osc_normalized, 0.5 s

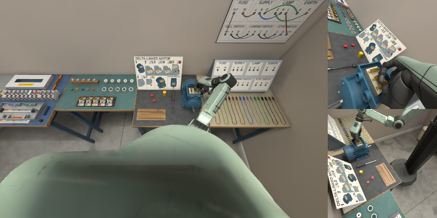R 709 -67 193, 4 4 -100, 63 77 5, 0, tips 13 46 128, 33 64 130, 8 53 86, -14 49 77. Base. Camera 92 20 914, 46 15 -88, 31 -95 0

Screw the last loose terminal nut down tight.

[0.000, 0.000, 0.000, 0.000, 0.000, 0.000, 1.00, 0.026, -0.006, 0.004, -0.008, 0.001, 0.004, 0.000, 0.000, 0.000, 0.000, 0.000, 0.000, 0.000, 0.000, 0.000]
